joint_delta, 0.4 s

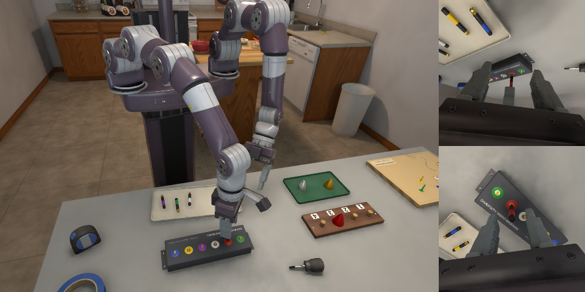R joints -14 67 16 50 0 46 152, 584 -57 103, 3 1 -100, 68 -74 1, 44. L joints -2 42 31 99 -64 -29 10, 477 77 122, 32 -45 -83, 85 53 4, 64. Torso joints 816. Camera 955 -296 672, -72 39 -57, 45 89 3

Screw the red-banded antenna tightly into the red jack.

R500257620718502302498506 L500500499500500500501500
